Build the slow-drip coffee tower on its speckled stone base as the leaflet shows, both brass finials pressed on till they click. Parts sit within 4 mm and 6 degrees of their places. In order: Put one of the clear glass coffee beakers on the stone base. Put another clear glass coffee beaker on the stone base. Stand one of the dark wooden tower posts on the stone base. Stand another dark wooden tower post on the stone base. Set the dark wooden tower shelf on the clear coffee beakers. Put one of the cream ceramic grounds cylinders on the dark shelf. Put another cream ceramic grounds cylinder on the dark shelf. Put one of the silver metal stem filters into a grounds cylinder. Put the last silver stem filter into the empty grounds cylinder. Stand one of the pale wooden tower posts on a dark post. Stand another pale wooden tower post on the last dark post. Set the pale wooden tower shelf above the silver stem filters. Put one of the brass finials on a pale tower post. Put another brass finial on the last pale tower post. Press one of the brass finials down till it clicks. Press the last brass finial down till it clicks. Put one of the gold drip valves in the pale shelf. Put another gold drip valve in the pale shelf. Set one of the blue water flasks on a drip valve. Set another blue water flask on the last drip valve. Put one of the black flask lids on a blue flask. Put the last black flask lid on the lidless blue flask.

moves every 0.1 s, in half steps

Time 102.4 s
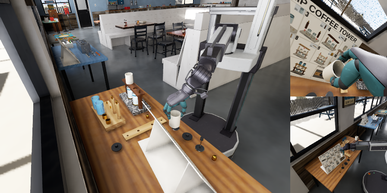C532 R528623402500600500401501488048t515514622i524578623m506578623r492528564l483531556e568570430

R429472581
R432472585
R436472587
R437472587
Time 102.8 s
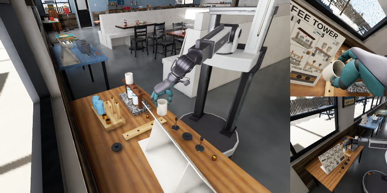C532 R514617420501600500401501488048t515514622i524578623m506578623r492528564l483531556e557565446

R438472590
R442472592
R446472594t500518496r500501498
R446474594
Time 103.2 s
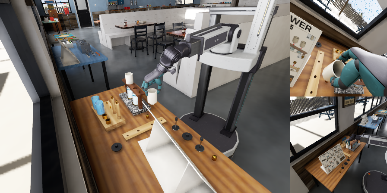C532 R502611440500600500401500488048t515514622i524578623m506578623r492528564l483531556e548560463

R446474592
R446474592
R446472594
R444472593
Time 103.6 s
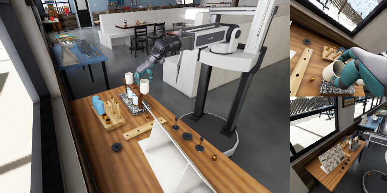C532 R491606460500600500401500488048t515514622i524577623m506578623r493529564l483531556e539555480

R444474593
R446478594
R447484590
R454512576
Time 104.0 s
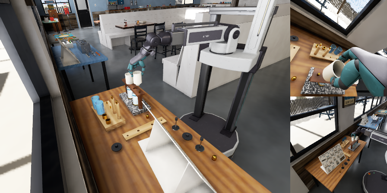C532 R480601480500600500401500488048t515514622i524577623m506578623r493529563l483531556e530551496

R466538557
R481548531
R493542510
R498524499
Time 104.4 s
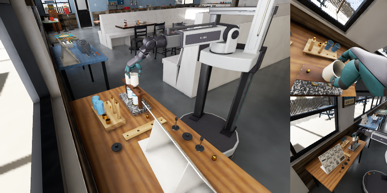C532 R475610488500600500401500488048t514514622i524577623m506578623r493529563l483531556e526558503

R501508498
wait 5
R499500497
hold
hold
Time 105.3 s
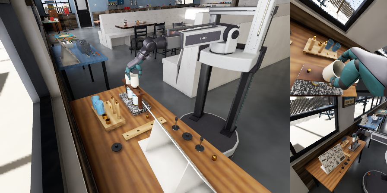C532 R475611488500600500401500488048t514514622i524577623m506578623r493529563l483531556e526559502

hold
R499504497
R499508497
R499512497
R499512497t502518497
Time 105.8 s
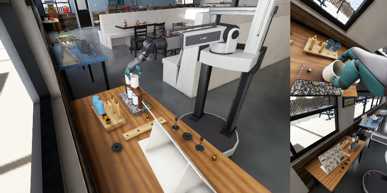C532 R475612488500600500401500488048t514514622i524577623m506578623r493529563l483531556e526561502

R498512499
R500510500
hold
hold
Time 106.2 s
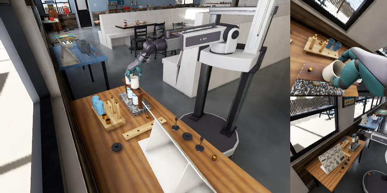C532 R475614488500600500401500488048t515514622i524577623m506578623r493529563l483531556e526562502

hold
R498512499t501510499i499495500m500495499
R498524499t499500500i500499500m500501500r500500501
R498518499t500499500i500501500r500500501
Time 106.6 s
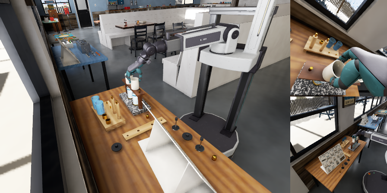C532 R475617488500600500401500488051t515513622i524578623m506579623r493529564l483531556e526564502

Rm500501500r500500499
Rt500499500i500501500m500501500r500500499
Ri500501500m500501500
Rt500495500i500505500m500505500r500500501
Rt500493499i500509500m500508500r499501507l500500506
Rt500492500i500510500m500510500r499501506l500499507
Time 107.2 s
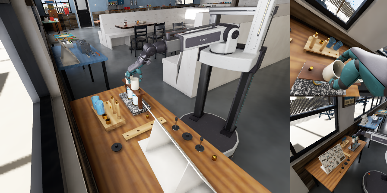C532 R475618488500600500401500488058t515509622i524582623m506582623r493529565l483530557e526565502

Rt500496500l500501509
Rr500500505l500501505
R501488498r500500505
R501470498t500502500r499502506l500502506
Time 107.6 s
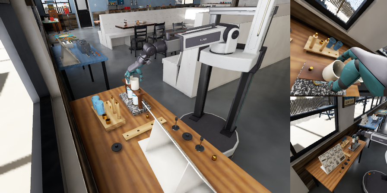C532 R475617488500600500401500488071t515504622i524590623m506591623r492530573l482531565e526564502

R511454487t500505500i500497500m500496500r499502504
R526448468500502500500t500508500i500493501m500493500
R547466445t500510500i500490500m500490500
R562498428500504500500t500509500i500489500m500489500
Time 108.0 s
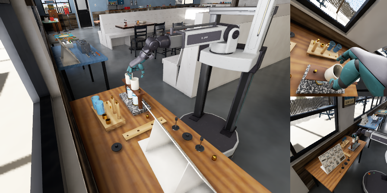C532 R481608482500600500401500489058t515511622i524584623m506584623r491532578l482532570e532557497

R571520419t500507500m500489500
R572528417499504497500t500505500i500493500m500495500
R571528419499504497500t500505500i500495500m500495500
R571528419498504499500t500506500i500495500m500496500
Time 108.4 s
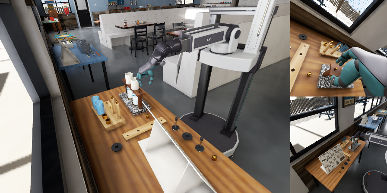C532 R496612464500600500400500493040t515519622i524574623m506575623r491532579l482532570e545560483

R572528420500504500500t500498499m500497499
R572528420501504498500t501506498i499494499m500494498r500499497l501500499
R571528419499504497500t500502500i500499500m500499500r500500499l500500501
R571528419t500504500i500498500m500499500l500500501
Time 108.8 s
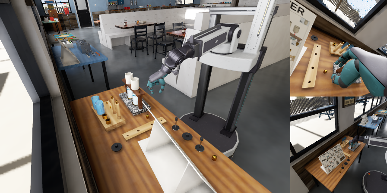C532 R512618447500600501400500496030t516524621i524569623m506569622r491531578l482532569e558565468

R571528419498502499500t500509498i500497499m500497499r500499497l501500498
R571528419498504499500t500501500i500501500m500501500r500499500l500500501
R571528419499504497500t500498501m500502501
R571528419501504498500r500500501
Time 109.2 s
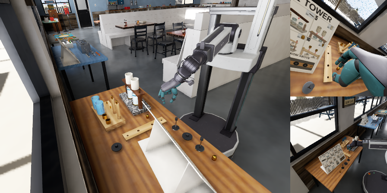C532 R527624429500600500400500499028t515526621i524569623m506570622r491531578l482532570e570570453

R571528419i500502500
R571528419498504499500
R570528420
R570528420499504497500
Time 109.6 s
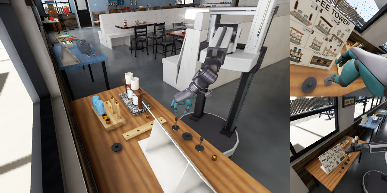C532 R542630411499600500400499502032t515524622i524571623m506571623r491531578l482532570e582575436

R570528420
R571528419501504498500
R568526424
R561522430498502499500
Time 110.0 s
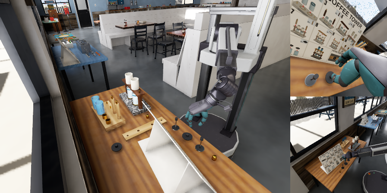C532 R558636394500600501400500504032t515524622i524571623m506571623r491531578l482532570e593581419

R545524449498502499500
R525528472499502497500
R507522490
R499510497
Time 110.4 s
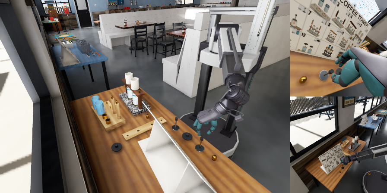C532 R564642386500600500400500506032t515524622i524571623m506571623r491531578l482532570e598585412

hold
hold
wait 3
R496500503
hold
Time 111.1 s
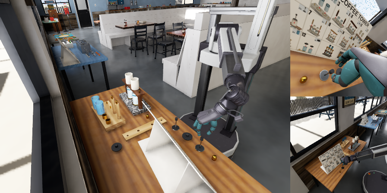C532 R564642387501600500400501506032t515524622i524571623m506571623r491531578l482532570e598585412

hold
R498502499
R498520499
R498538499502500501500t500503500m500498500
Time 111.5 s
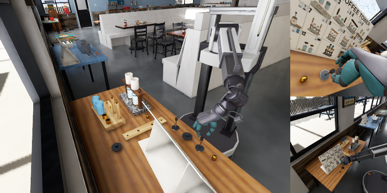C532 R564645387501600500400500506032t515524622i524571623m506571623r491531578l482532570e598587412

R498542499t500506500i500497500m500495500
R497534501t500506500m500495500
R497520501t500506500m500495500
Rt500505500i500497500m500495500
